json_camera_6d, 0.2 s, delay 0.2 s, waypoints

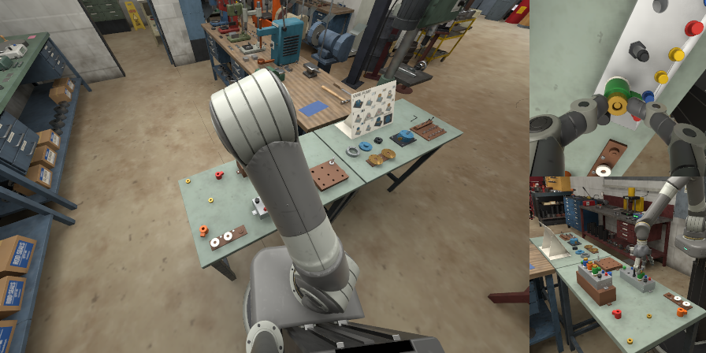R 9 72 866, 0 59 81, 77 51 -38, 19, tips 0 -23 175, 30 117 163, 0 20 177, -30 117 163. Base. Camera 868, 0 -59 -81
{"arm": {"position": [0.009, 0.072, 0.866], "rotation": [0.635, -0.622, 0.458, 0.772, 0.511, -0.377], "gripper": 0.019, "thumb": [0.000, -0.023, 0.175], "index": [0.030, 0.117, 0.163], "middle": [0.000, 0.020, 0.177], "ring": [-0.030, 0.117, 0.163]}, "base": [0.000, 0.000, 0.000]}

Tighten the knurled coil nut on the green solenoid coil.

{"arm": {"position": [0.009, 0.071, 0.866], "rotation": [0.876, -0.389, 0.285, 0.482, 0.704, -0.522], "gripper": 0.005, "thumb": [0.000, -0.001, 0.166], "index": [0.030, 0.104, 0.172], "middle": [0.000, -0.012, 0.162], "ring": [-0.030, 0.104, 0.172]}, "base": [0.001, 0.000, 0.000]}
